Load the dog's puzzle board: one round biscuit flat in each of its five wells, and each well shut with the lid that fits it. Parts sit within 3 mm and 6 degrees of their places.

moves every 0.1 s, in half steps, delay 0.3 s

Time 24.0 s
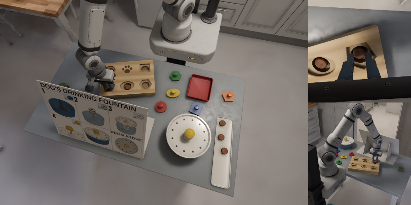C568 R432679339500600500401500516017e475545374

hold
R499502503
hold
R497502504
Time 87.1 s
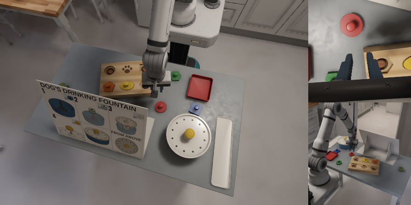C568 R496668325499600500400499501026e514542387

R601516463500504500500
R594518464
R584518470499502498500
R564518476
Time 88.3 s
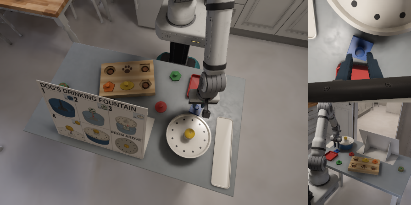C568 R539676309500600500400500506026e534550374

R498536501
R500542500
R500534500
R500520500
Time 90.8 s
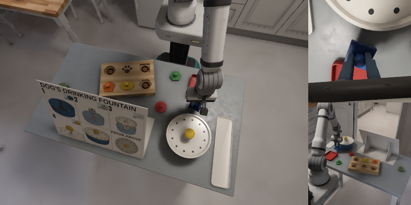C568 R536674312500600500400500502020e532548377

R424494569501482502500
R422498570501480502500
R422502570500480500500
R424504569500482500500
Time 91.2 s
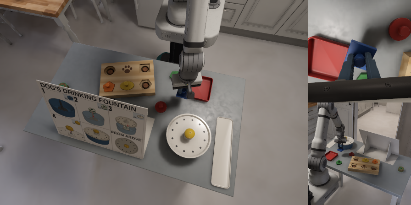C568 R521668326501600500401500488020e525540388

R424508569501482502500
R422510570501480502500
R423510567501480502500
R425512566501482502500
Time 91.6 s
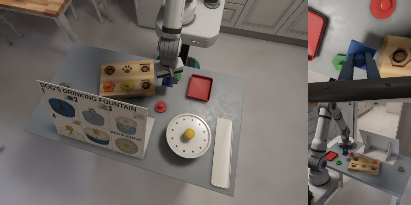C568 R504669341501600499403501474020e518536397

R432512560501484502500
R442512552500486500500
R458508539500490500500
R471506527501494502500
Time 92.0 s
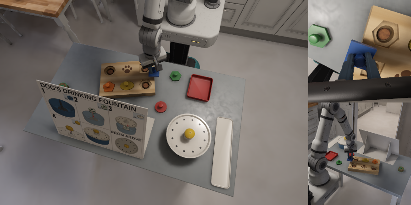C568 R488671356500600500408500461020e510535402

R483502511501496502500
hold
hold
hold
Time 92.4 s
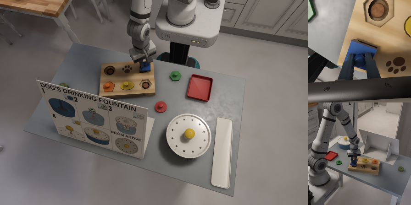C568 R478673365500600500411500454020e505535405

R500508500
R500514500
R500520500
R500522500
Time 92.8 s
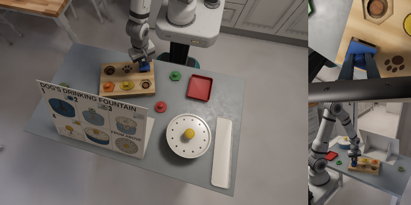C568 R477673365500600500412500453020e505535405

R500520500
R500514500
R500506500
hold
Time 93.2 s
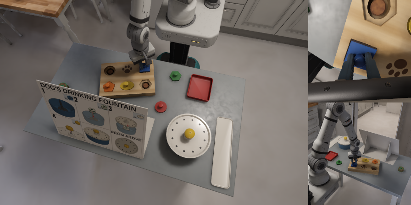C568 R477678365500600500412500453020e503536402

hold
R500502500500500500510
R500502500500500500506
hold
hold
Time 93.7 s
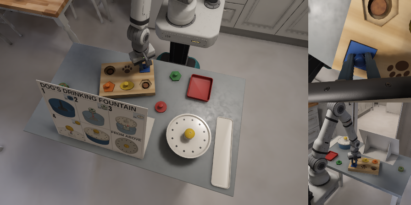C568 R477679365500600500412500453021e502537401

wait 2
R500486500
R500460500
R514448497500504500500
R539458492500510500500
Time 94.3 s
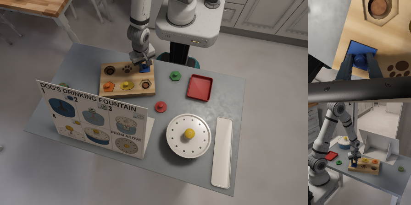C568 R477679365500600500412500453026e502537401

R567476486502516499500
R590492481502520499500
R602502478500524500500
R606510476500524500500
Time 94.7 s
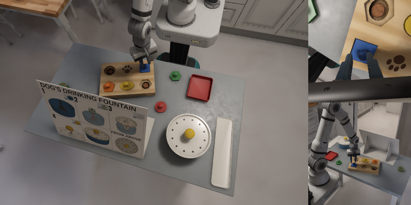C568 R481670364500600500410500456027e508533407

R598516478500522500500
R585520481499520498500
R567522484499516498500
R544524489499512498500
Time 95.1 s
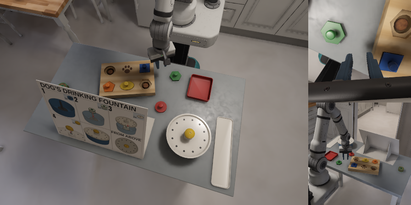C568 R502670359499600500404499471027e517532406

R524518494499508498500
R509510500
hold
hold
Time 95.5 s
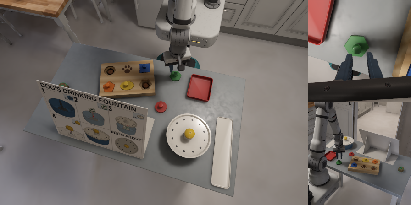C568 R516674356499600500401499483027e523534400

hold
R500510500500500500504
R500524500
R500536500
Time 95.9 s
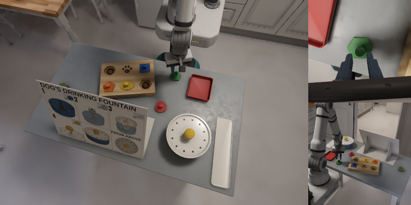C568 R517676356500600500401500485027e523534399

R500542500
R500534500
R500520500
R500508500
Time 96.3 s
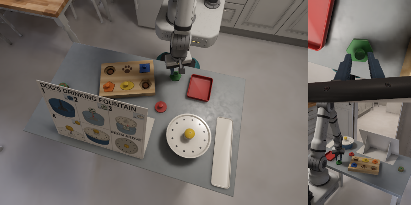C568 R517680356500600500401500485031e522537394

hold
hold
hold
R498500501500500500483
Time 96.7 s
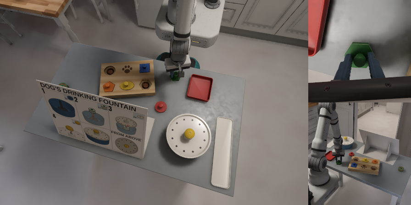C568 R517686356500600500401500485031e522540389

hold
R500500500
hold
hold
hold
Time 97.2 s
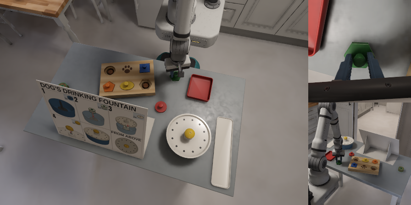C568 R517686356500600500401500485024e522540389

hold
R500498500500500500504
hold
R500500500
R500486500
R500456500
R490438499
R472440490500498500500
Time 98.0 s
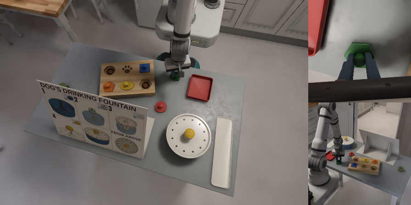C568 R517686356500600500401500485020e522540389

R445456478
R418470467500498500500
R402484463500498500500
R396494459
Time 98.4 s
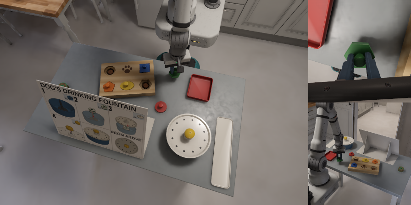C568 R515675355500600500401500484020e522534399

R401502461501498502500
R413508466501496502500
R431510474
R452512483
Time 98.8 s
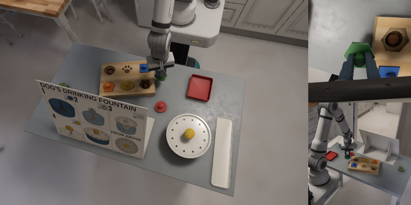C568 R495670347501600500401501483020e513536398

R474510489
R490504494
hold
hold
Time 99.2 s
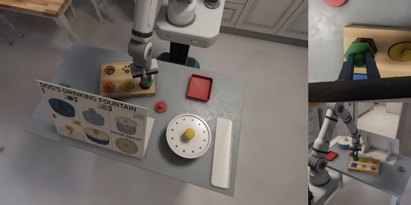C568 R480672342501600501402501482020e505540393

hold
R500506500
R499514503
R499520503
R501520502
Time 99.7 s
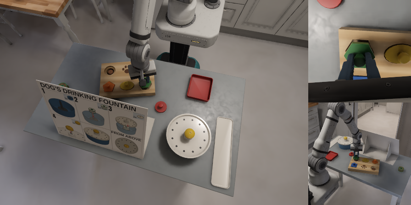C568 R478673341500600500402500481020e504541392

R500518500
R500514500
R500508500
hold
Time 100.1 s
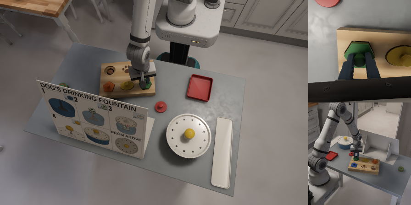C568 R478676341500600500402500481020e503542390

hold
R500500500498500501510
R500500500498500501506
hold
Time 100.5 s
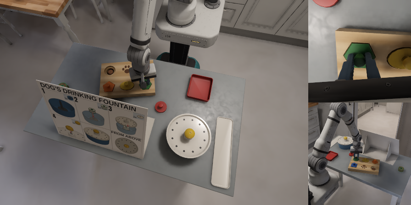C568 R478679341500600500402500481020e503543388

hold
hold
hold
R500486500
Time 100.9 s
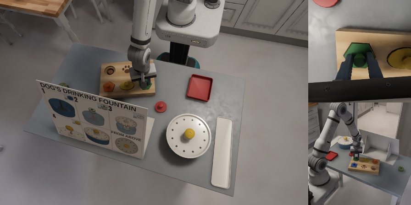C568 R478679341500600500402500481026e503543389

R500460500
R507450492500502500500
R518460474
R531478453502504499500
R542492436502506499500
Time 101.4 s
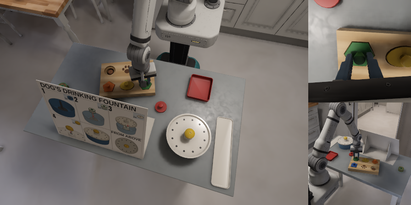C568 R478675341500600500402500481026e504541391

R547502428500506500500
R548510426500506500500
R547516431500506500500
R541520441
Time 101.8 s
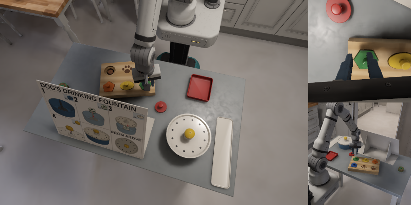C568 R484669332500600500401500485026e508541390

R531522456497504499500
R519522472
R510516485
hold
